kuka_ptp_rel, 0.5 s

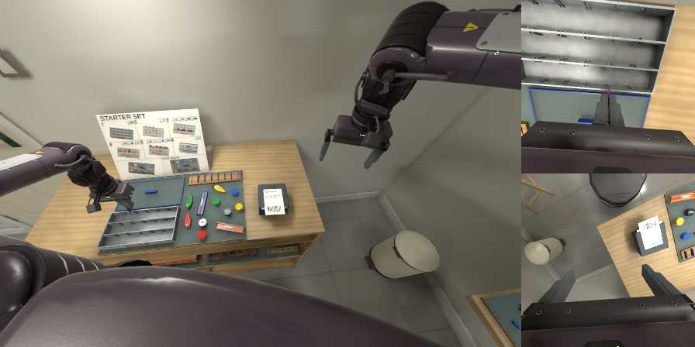R joints 128 27 -119 97 -75 32 156, 495 -127 1188, 0 0 -100, 0 100 0, 110. L joints 92 92 -121 83 -61 3 101, 322 597 920, 0 0 -100, -34 94 0, 1. Torso joints 850. Base. Camera 127 20 1553, 59 14 -80, 23 -97 0

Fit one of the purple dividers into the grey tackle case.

R: PTP_REL {A1 -0.03, A2 -0.01, A3 -0.05, A4 -0.09, A5 0.02, A6 0.01, A7 -0.08}
L: PTP_REL {A1 -2.21, A2 3.97, A3 -0.18, A4 -1.94, A5 2.24, A6 1.36, A7 -5.50}
L: GRIP(0.0)
